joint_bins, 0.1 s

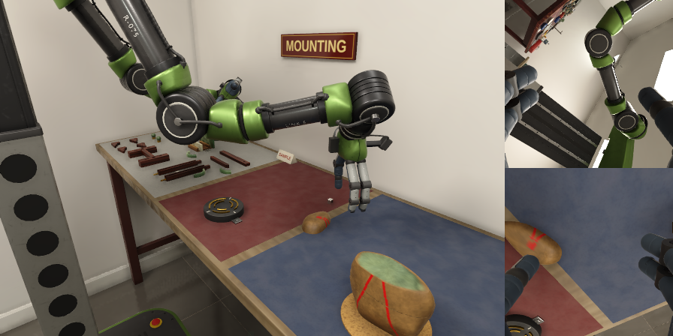R joints 46 17 85 41 -109 84, 459 -511 140, 1 -1 -100, -49 -87 0, 92, tips 0 -55 145, 12 54 147, -12 54 147. L joints 0 23 53 116 -107 131, 479 18 283, -65 -76 0, 50 -43 76, 91, tips 0 55 145, 12 -54 146, -12 -54 146. Torso joints 789. Base. Camera -94 -930 480, 53 76 -38, 81 -59 -4

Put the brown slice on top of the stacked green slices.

122 128 125 125 126 117 186 128 128 128 128 128 128 128 128 128 128 128 128 128 128 128 186 128 128 128 128 128 128 128 128 128 128 128 128 128
